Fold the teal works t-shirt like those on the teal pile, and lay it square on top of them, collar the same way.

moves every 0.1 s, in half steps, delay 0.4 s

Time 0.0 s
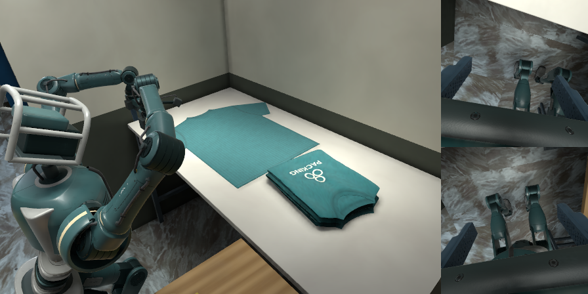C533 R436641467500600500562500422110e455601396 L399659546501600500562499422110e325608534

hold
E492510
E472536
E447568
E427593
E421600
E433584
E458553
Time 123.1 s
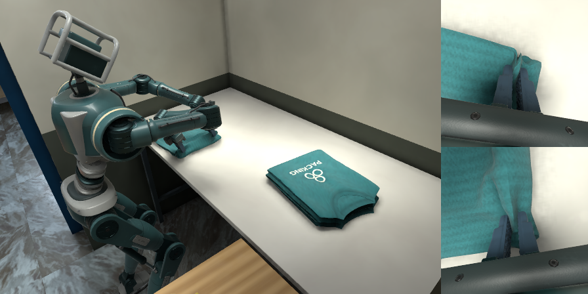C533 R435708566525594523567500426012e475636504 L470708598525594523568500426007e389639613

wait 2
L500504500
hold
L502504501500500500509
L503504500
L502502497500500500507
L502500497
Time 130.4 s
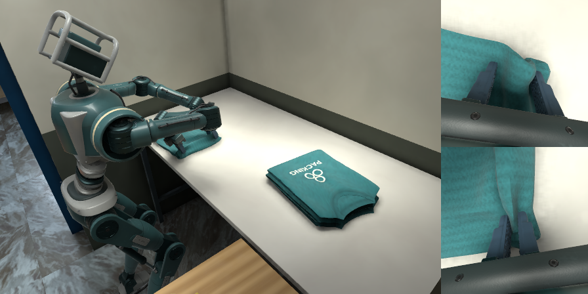C533 R435710565525594524567501426012e475637504 L470710600526594524567500426046e388641614

hold
L496512505499500502493
L493512505
L493512505499500502492
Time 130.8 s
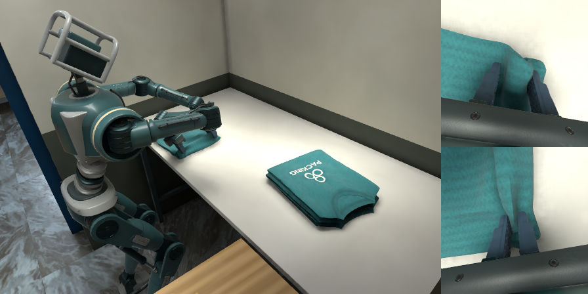C533 R435710565525594524567501426012e475637504 L469710600526594523567500426037e387641614

L495512506
L495512506499500502492
L495512506
L494514508502500501490
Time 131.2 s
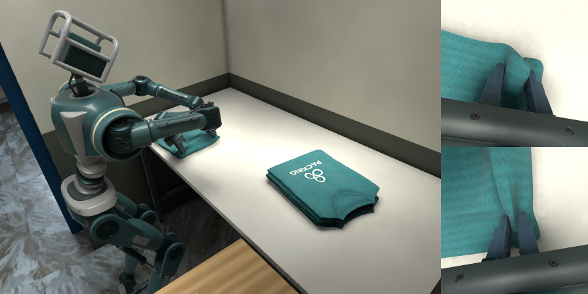C533 R435710565525594524567501426012e475637504 L469710601526594523567499426027e386641615

hold
L494512508500500503492
L494512508
L494514508500498503493
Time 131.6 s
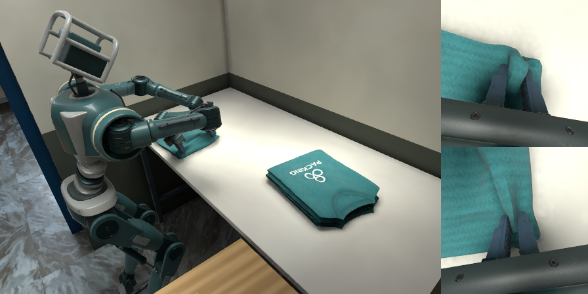C533 R435709565525594524567501426012e475637504 L468710601527594522567499425019e386641616

L492514507500498503493
L492514507500500503493
L494512508
hold
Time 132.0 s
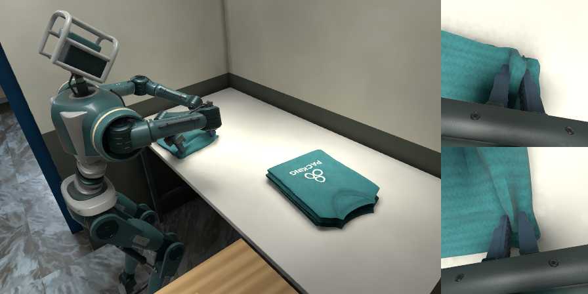C533 R435709565525594524567501426012e475637504 L468710602527594523566499425014e385641616

hold
hold
hold
hold
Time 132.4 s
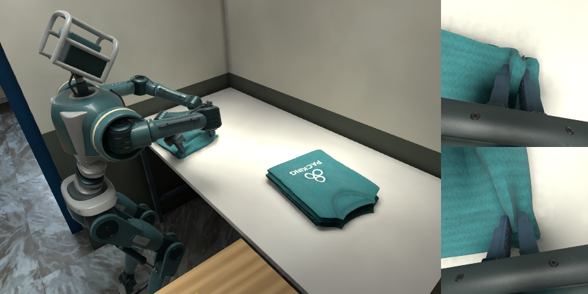C533 R435709565525594524567501426012e475637504 L467710602527594523567499425013e384641617

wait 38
R499488502 L495500506
R498472503 L493486509
R496466505 L493476509500498503500
R495462506 L498470506
R496460505498502499500 L499466504
R496460505 L498464503500500503500
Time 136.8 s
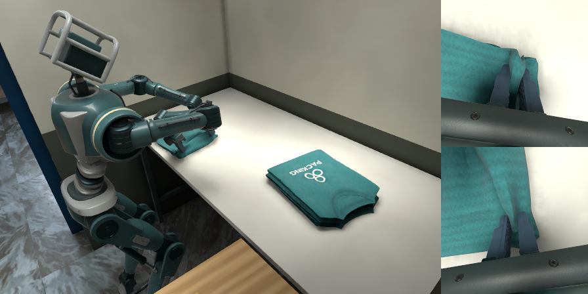C533 R435708566525594524567501426011e475636504 L467709603526594523567499425012e384641617

R495458506 L498462503
R495458506 L499462504
R495456506498500499500 L499462504498500499500
R494452508497500498500 L498458503e491476508
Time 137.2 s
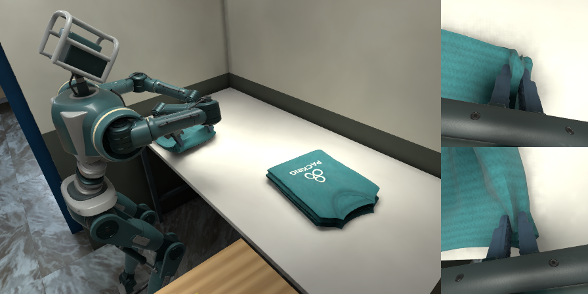C533 R434700567525594523567500426011e475631505 L466703604525594523567500426012e383638618

R493450509497500498500 L499456502497500498500e491474508
R493448509497502498500 L499454502497500498500e491476508
R493446509497502498500e495484509 L498454503497502498500e491480508
R491444511497500498500e487468513 L499452504e489478507
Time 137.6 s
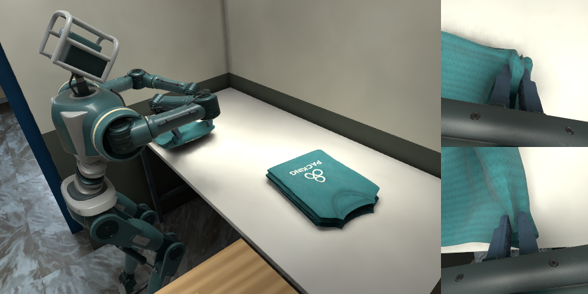C533 R433690568526594522567499425011e474626506 L465694605525594522567500426012e382634619

R493444509497500498500 L500452503498500496500e491476505
R493444509495502496500 L499452502497500498500
R494444511 L499450502497502498500
R495444509498500496500 L500452503497502498500
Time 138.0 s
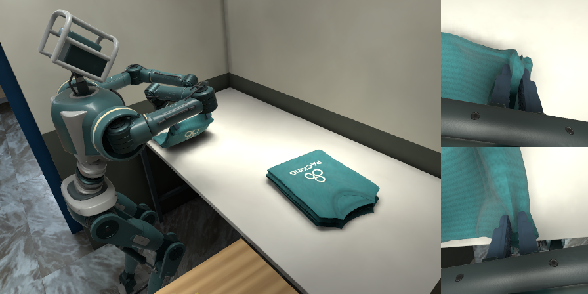C533 R431678570527594519566496425011e472621509 L465684605527594520566497425012e380629621

R496448505498500496500 L500454500497500498500
R498448503497502498500 L500454500497500498500
R499452502497502498500 L502456501
R500454500 L502458501500500497500
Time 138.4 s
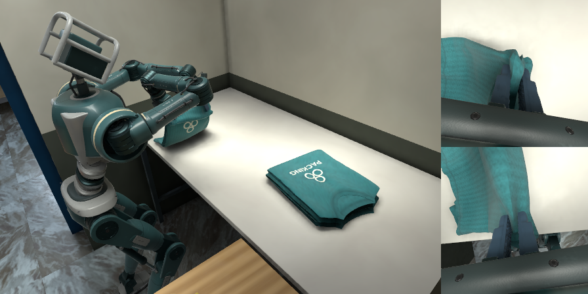C533 R430667572529594517565494425011e469613512 L465674605528594518566495425012e379624622

R500454500497500498500e488458496 L501458498498500496500
R500454500e483446492 L501458498
R500456500497500498500e485456493 L502458501498500499500
R500458500e487470494 L503460500497502498500
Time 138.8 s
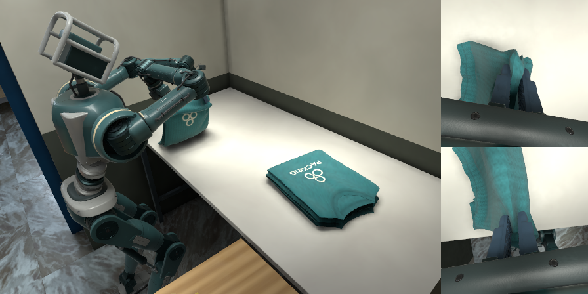C533 R429656573531594515565491424011e466607513 L464664606530594516565492425012e378620622

R502458501498502499500e483464492 L503460500
R500456500498502496500e480458489 L501460498498500499500
R500456500e482464491 L501460496497500498500
R501460498498500499500e485472493 L502460497
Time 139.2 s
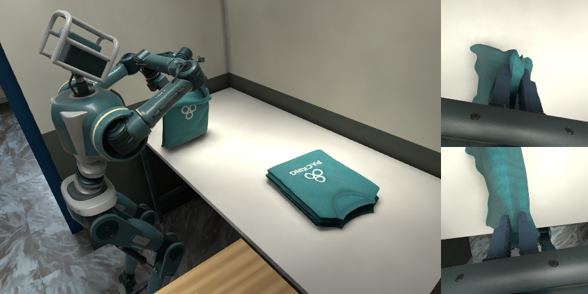C533 R429645573533594513564488425011e463598511 L465654605531594514565490425012e377616622

R501460498498500499500e483470492 L504460498500500497500
R500460500497500498500e477464490 L505462497500500497500
R500462500e476466491 L504462498497500498500
R501462498497502498500e477468490 L501462498497500498500
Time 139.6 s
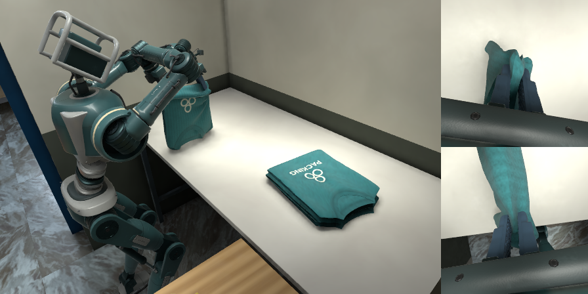C533 R429636573534593512564486424011e459590510 L465645605533594512564487424012e377613621

R504464498e477466487 L502462497
R501466498e480474489 L504466495500502497500
R501478498500500497500 L502480497
L502494501498500499500
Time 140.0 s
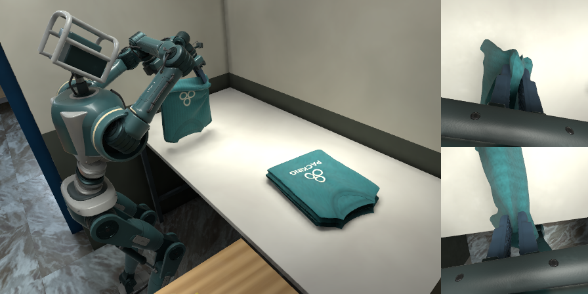C533 R429628573535593510564484424011e455583507 L466638604534593511564485425012e378609619

hold
L500500500
hold
B503497493
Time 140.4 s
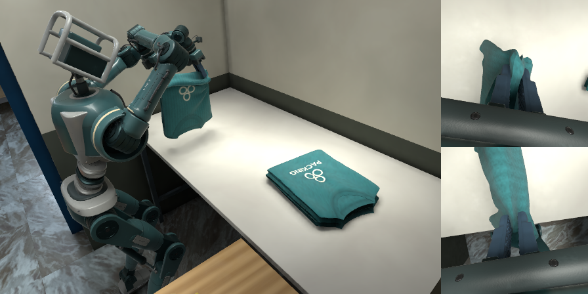C533 R430621572537593509563482424011e451578505 L466631604535593510563484424012e379606618

B508492479
B514485463
B519479449
B523474439
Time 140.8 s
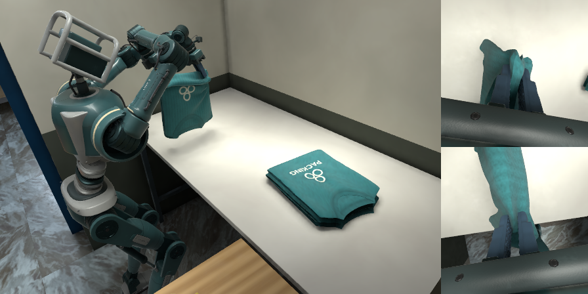C533 R430622572537592509563482424011e451578505 L466631603536593509563483424012e378606618

B526471432
B526470430
B526471430
B524473436
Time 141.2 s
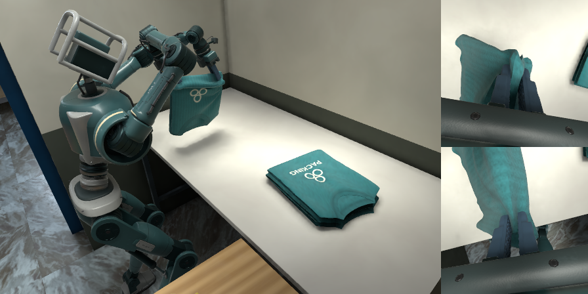C533 R447622562538592504553482417011e458578495 L487631588537593505553483417012e397606614

B520477444
B516482456
B511488470
B505494487
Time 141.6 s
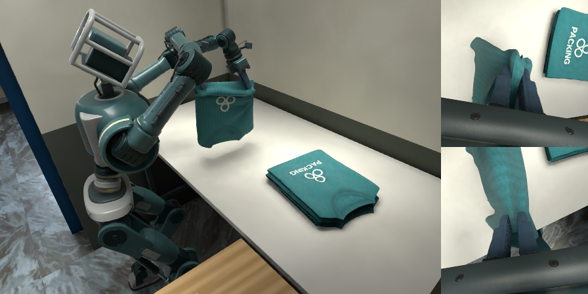C533 R474622538538593497535482408011e471578471 L518631556536593497535484408011e436606601

hold
R495498503 B500500500
B501500497
B502498494
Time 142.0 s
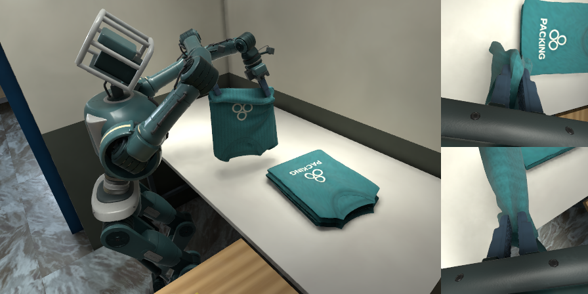C533 R486622523537593492524483404011e476578454 L532631535536593493524484404011e459606587

B503497493
B504496492
B504496491
B504496490
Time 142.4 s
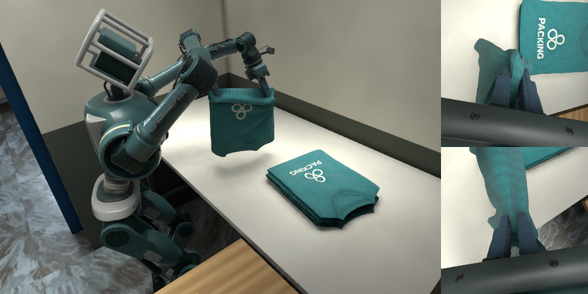C533 R486622523537592492523482404011e476578453 L532631535536593493523483404011e460606586

B505496488
B505495487
B505494486
B506494485
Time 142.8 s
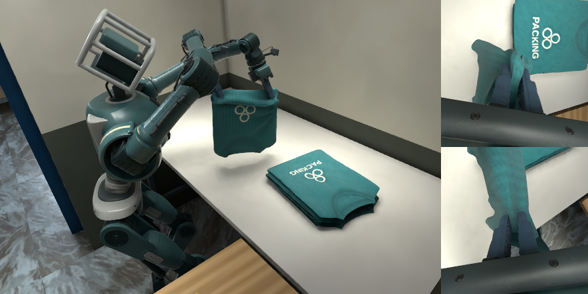C533 R489622519537593491520482404011e476578450 L535631530536593492521483404011e464606584

B506494484
B506493484
B506493483
B507493483
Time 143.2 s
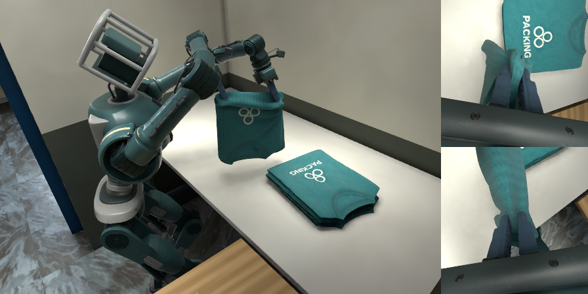C533 R492622513536593489517482403011e477578446 L539631522536593490517483403011e470606579

B507493483
B507493482
B507493482
B507493482
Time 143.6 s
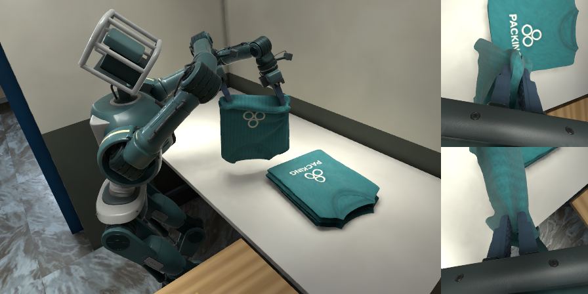C533 R496622507536593488512482402011e478578439 L543631514535593489513483402011e477606573

B507493483
B506493483
B506493484
B506494484
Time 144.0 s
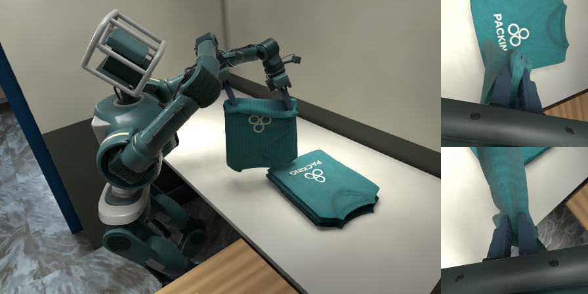C533 R500622498535592486506482402011e478578433 L548631502534593487507483402011e485606566

B506494485
B506494486
B505495487
B505496488
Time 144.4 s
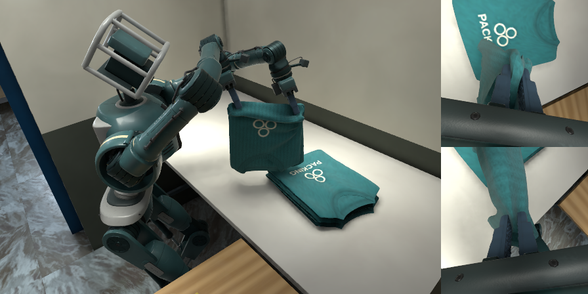C533 R504622491534592484501482402011e479578426 L552631492534593485502483401011e492606559

B504496490
B504496491
B503496492
B502497493
